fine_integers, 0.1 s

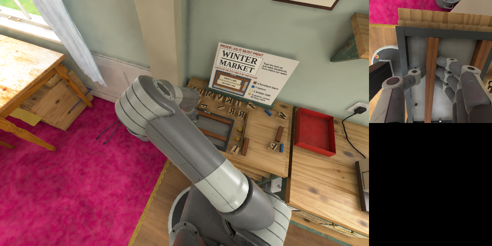R 443 324 40, 5 0 -100, 100 -2 5, 21, tips 0 -22 175, 30 22 178, 0 22 178, -30 22 177. Base. Camera 2 181 878, 46 17 -87, 35 -94 0
44337,32362,3972,22229,21704,527,2103,0,-2216,17469,3034,2223,17775,0,2217,17763,-3034,2217,17745,0,0,0

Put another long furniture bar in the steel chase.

44352,32167,3875,22236,21701,535,2439,0,-2421,17467,3034,2340,17752,0,2332,17738,-3034,2465,17740,0,0,-1
